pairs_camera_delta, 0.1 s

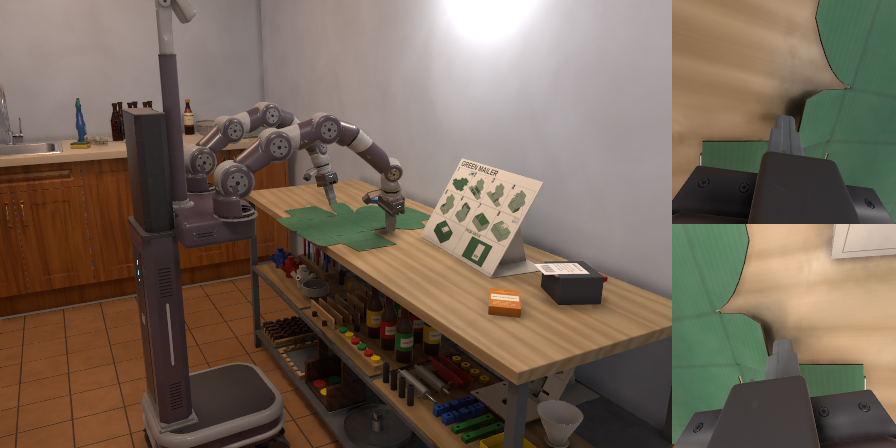R 189 13 1997, 4 85 53, 47 45 -76, 0. L -13 -88 2348, 27 95 16, 47 1 -88, 0. Base. Camera 602, -1 -96 -28

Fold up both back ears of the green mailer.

R: position x=+0 y=+6 z=+0 rotation rx=+1.1 ry=+0.0 rz=+0.1 | L: position x=+0 y=+5 z=+3 rotation rx=-0.6 ry=-0.3 rz=-0.5 | base forward=+0 left=+0 turn_left=+0.0
